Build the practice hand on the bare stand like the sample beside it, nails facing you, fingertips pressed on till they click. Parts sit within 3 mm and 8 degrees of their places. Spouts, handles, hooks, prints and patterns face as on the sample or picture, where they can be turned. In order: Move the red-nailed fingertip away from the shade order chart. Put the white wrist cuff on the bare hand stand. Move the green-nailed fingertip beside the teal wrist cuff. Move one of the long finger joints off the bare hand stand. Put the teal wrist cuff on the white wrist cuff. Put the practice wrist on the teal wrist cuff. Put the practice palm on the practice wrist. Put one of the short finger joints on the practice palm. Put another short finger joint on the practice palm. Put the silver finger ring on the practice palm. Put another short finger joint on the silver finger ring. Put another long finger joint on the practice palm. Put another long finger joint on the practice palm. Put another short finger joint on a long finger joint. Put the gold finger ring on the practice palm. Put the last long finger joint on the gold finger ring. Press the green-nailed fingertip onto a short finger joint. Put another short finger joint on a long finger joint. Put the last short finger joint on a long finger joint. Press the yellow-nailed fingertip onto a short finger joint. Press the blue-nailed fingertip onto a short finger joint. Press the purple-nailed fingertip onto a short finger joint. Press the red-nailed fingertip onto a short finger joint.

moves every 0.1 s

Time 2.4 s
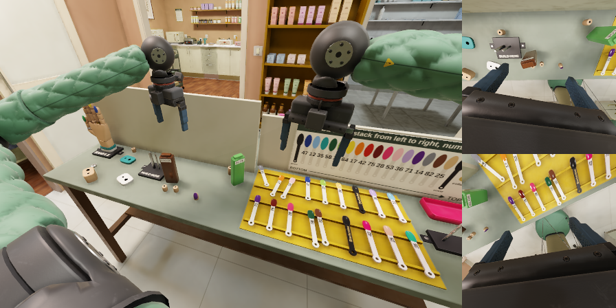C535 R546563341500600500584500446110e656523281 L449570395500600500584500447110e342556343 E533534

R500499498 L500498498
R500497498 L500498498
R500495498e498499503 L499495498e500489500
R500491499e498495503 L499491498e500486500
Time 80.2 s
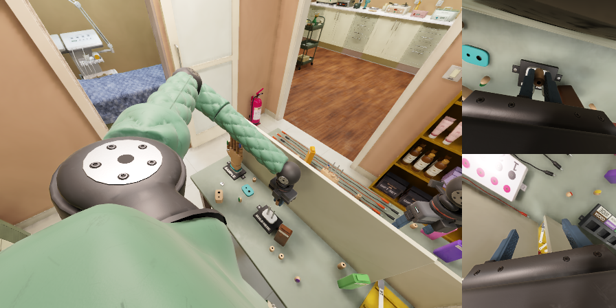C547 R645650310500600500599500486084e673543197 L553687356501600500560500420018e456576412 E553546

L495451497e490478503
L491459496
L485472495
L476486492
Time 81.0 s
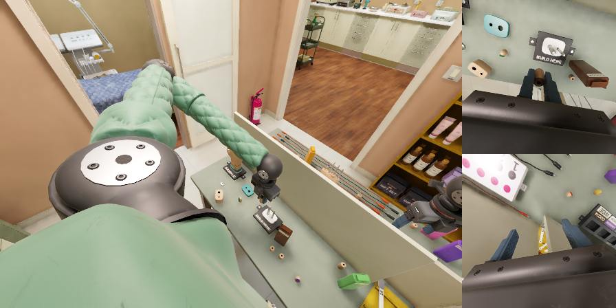C547 R645650310500600500599500486084e673543197 L530676349500600500560500420018e433569410 E553546

L459528486e481507494
L467536490e490510496
L475544493e501516497
L484546495e510518500
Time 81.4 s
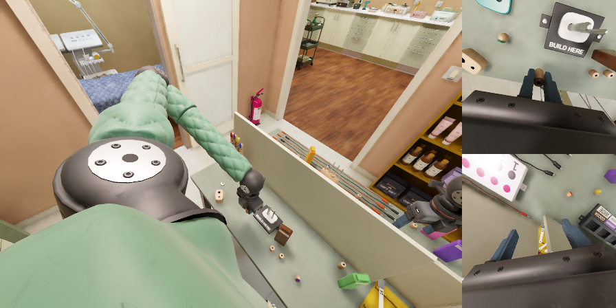C546 R645650310500600500599500486084e673543198 L518690346500600500560500420018e427573408 E553546

L491544496e516521500
L496535497e517519500
L498524498e514512501
L499513499
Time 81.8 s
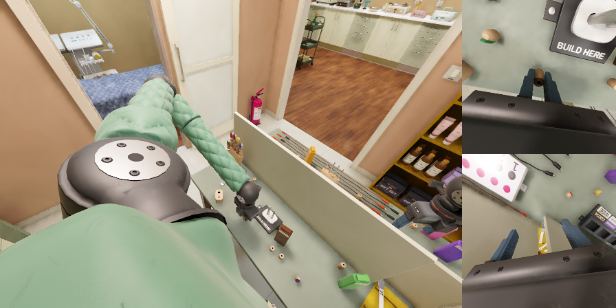C547 R645650310500600500599500486084e673543197 L515706345500600500560500420018e432580407 E553546

L500504498
hold
hold
hold
L500501500
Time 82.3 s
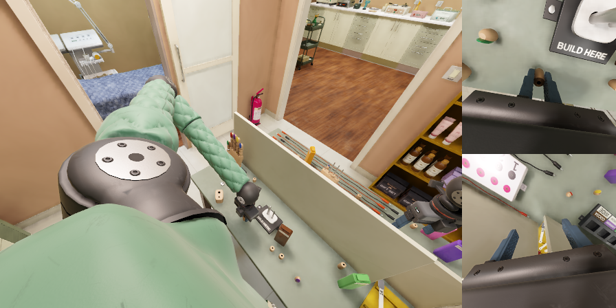C547 R645650310500600500599500486084e673543198 L515708345500600500560500420018e433581408 E553546

L500504500
L500504499
L500502499
L500501498
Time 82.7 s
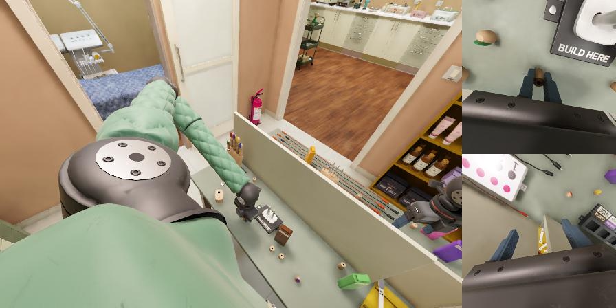C547 R645650310500600500599500486084e673543197 L516710346500600500560500420018e433582408 E553546

hold
L499499498
hold
L499499499500500500540
L500499499500500500540
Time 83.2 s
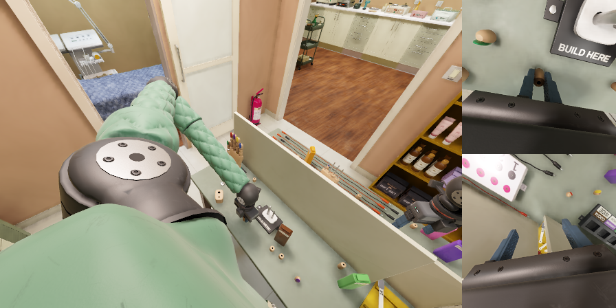C547 R645650310500600500599500486084e673543198 L515710346500600500560500420018e433582408 E553546

L500499499500500500540
L500500498500500500540
L500499498500500500528
hold
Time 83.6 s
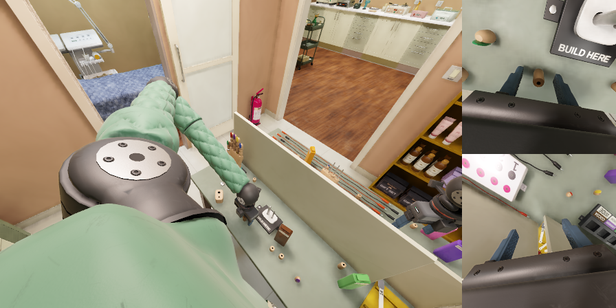C547 R645650310500600500599500486084e673543198 L516710346500600500560500420064e434582408 E553546

hold
hold
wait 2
L499497499
L499490499
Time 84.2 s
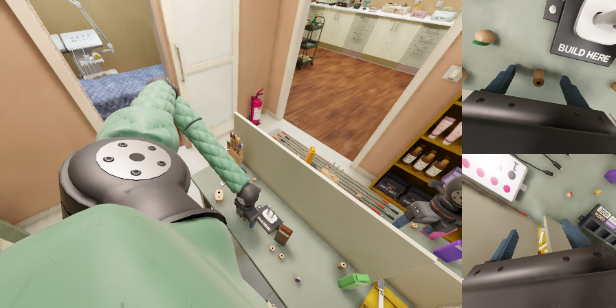C547 R645650310500600500599500486084e673543198 L515710346500600500560500420086e433582408 E553546

L500481500
L501472504
L502467511501501500500e490481501
L504471526500502500500e487477501
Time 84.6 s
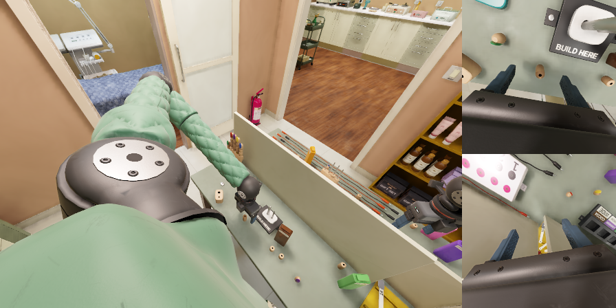C547 R645650310500600500599500486084e673543197 L516701347500600500560500420086e428576407 E553546

L506478542500503500500
L508486550500503500500
L508492552500503500500
L508498551500503500500
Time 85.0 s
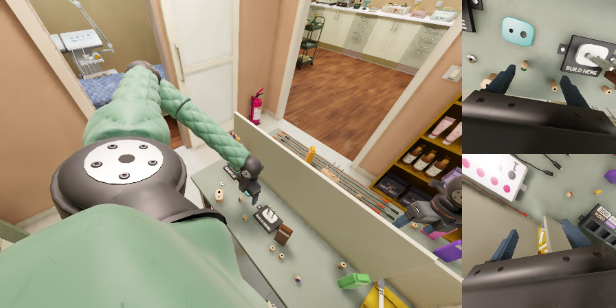C547 R645650310500600500599500486084e673543198 L519693368500600500556499417086e421568406 E553546

L508503548501502500500
L506513536501502500500e514502504
L503523521501502500500e519505506
L501523509
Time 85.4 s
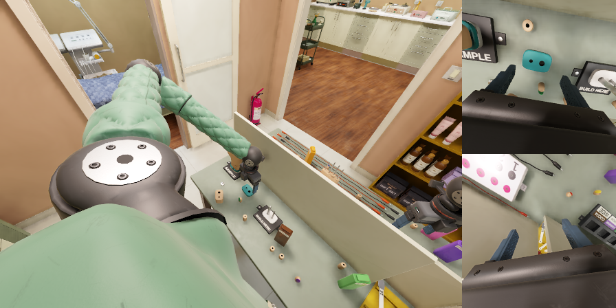C547 R645650310500600500599500486084e673543197 L522699384500600500553500415086e423568407 E553546

L500519502
L499510499
hold
hold
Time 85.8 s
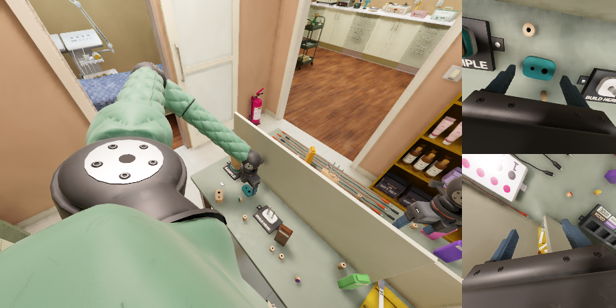C547 R645650310500600500599500486084e673543197 L522705385500600500553500415086e425570407 E553546

hold
L500506498500501500500
L500514498
L499517499
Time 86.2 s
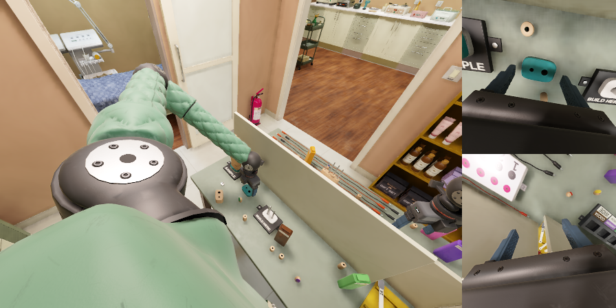C547 R645650310500600500599500486084e673543197 L522708385500600500552500415086e427572408 E553546

L499514499
L499508499
hold
L500498498
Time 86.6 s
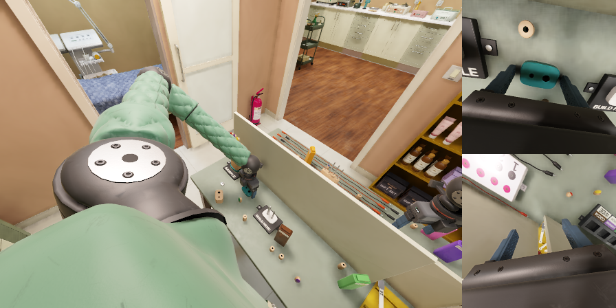C547 R645650310500600500599500486084e673543197 L521712385500600500552500415086e428574408 E553546

hold
hold
hold
L500499499500500500460
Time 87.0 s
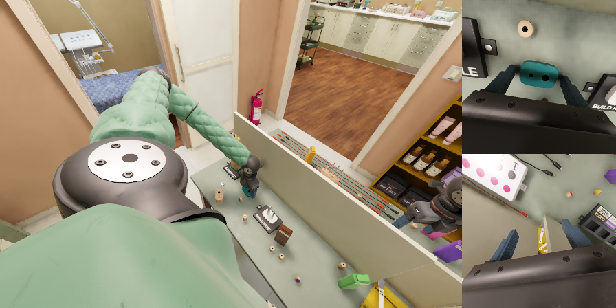C547 R645650310500600500599500486084e673543197 L522712385500600500552500415086e429574408 E553546

L500498499500500500460
L500498498500500500460
L499498498500500500490
L499498499500500500490
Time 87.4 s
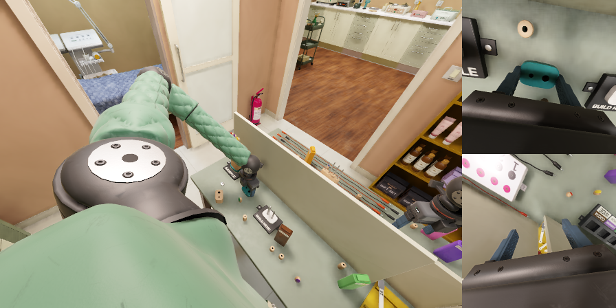C547 R645650310500600500599500486084e673543197 L521712385500600500552500415065e429574408 E553546

L500498499500500500490
hold
hold
L499494499
L499484499
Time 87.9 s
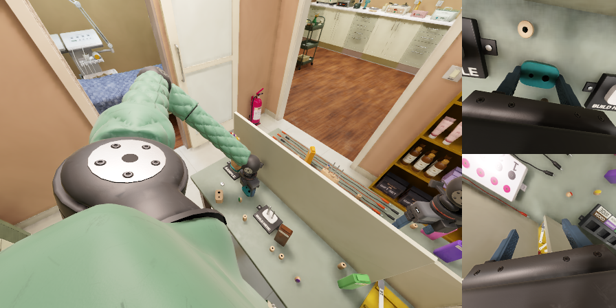C547 R645650310500600500599500486084e673543197 L522712385500600500552500415065e428573408 E553546

L500476498500508500500e498490501
L500472498500522500500e500486502
L501469497501533500500
L502468495501537501500
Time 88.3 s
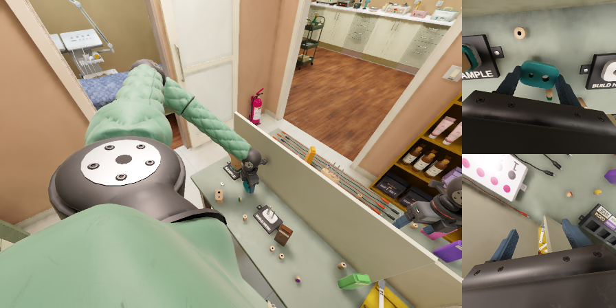C547 R645650310500600500599500486084e673543197 L522700385501600500527500404065e424567407 E553546

L503468493500537501500
L505469491500537500500
L506471489500537500500
L507473487500537500500e508491503
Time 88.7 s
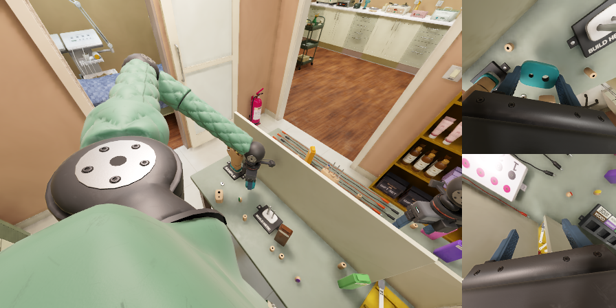C547 R645650310500600500599500486084e673543197 L524688382500600500472500404065e421563407 E553546

L509475484500538500500e512490505
L511477481500538500500
L512480478500537501500
L513483477500536501500
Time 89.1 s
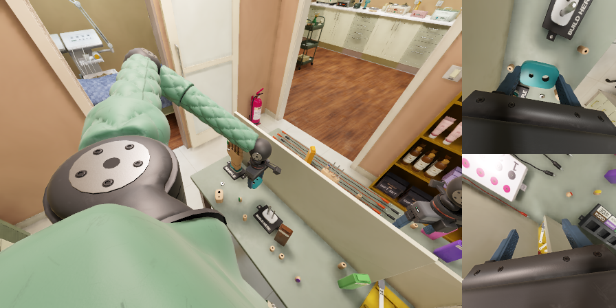C547 R645650310500600500599500486084e673543197 L528678374500600500425500433065e424559408 E553546

L514486476500537500500e526496508
L514489474500538500500e526502507
L515492474500537500500e525506507
L515494473500536500500e530505507
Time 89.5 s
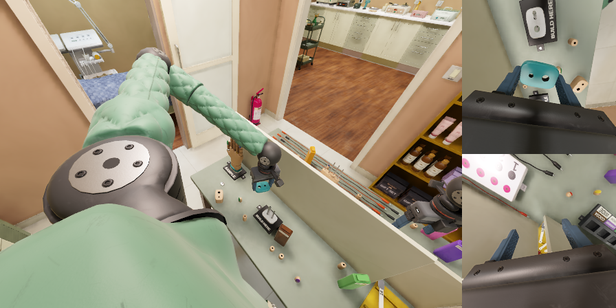C547 R645650310500600500599500486084e673543197 L534674365500600500402500483065e433560411 E553546

L516495473500537500500e536500508
L516497473500538500500e540500507
L515502473500537500500e539500507
L514506475500536500500e542501505
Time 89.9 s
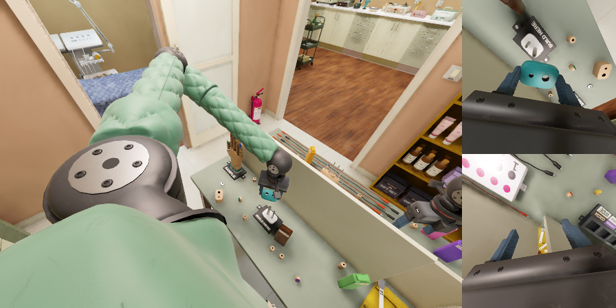C547 R645650310500600500599500486084e673543197 L541674353500600500407500538065e447560413 E553546

L511512480500536500500e535510502
L507520486500536500500e524519500
L503523492500528499500
L500520496500514499500
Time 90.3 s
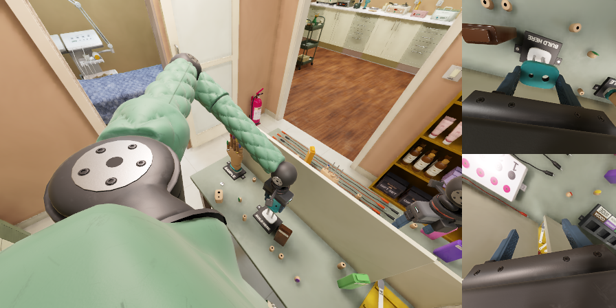C547 R644650310500600500599500486084e672543198 L545682348500600500437500578065e457566414 E553546

L499513498500504500500
hold
L500500499
hold
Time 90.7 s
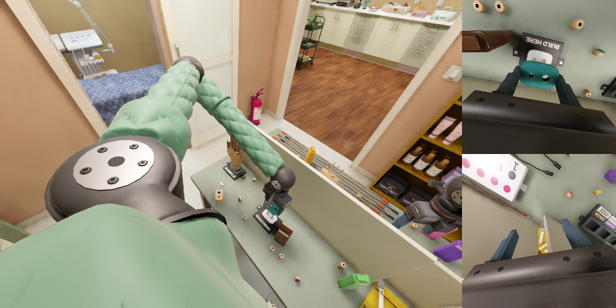C547 R645650310500600500599500486084e673543197 L545686347500600500440500580065e459567414 E553546

hold
L499502499
L498506499
L498507499
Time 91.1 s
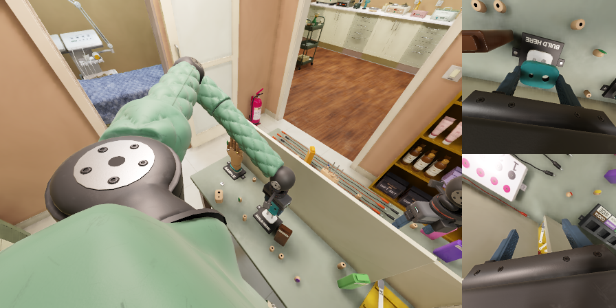C547 R645650310500600500599500486084e673543198 L545687348500600500440500580065e459568414 E553546

L499507499
L500510498500501500500
L500514498
L500520498
